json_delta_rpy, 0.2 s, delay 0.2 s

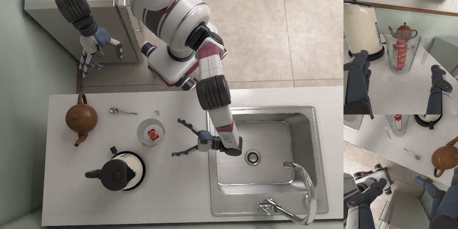R 490 42 314, 10 33 -94, 95 -30 -1, 59, tips 0 -39 145, 23 102 129, 0 38 146, -23 103 129. L 511 414 108, 56 -81 -18, -82 -57 0, 126, tips 0 76 145, 23 -74 147, 0 -74 147, -23 -74 147. Camera 564 440 1101, -11 -12 -99, -69 73 -1

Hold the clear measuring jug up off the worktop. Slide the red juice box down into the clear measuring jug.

{"done": true}
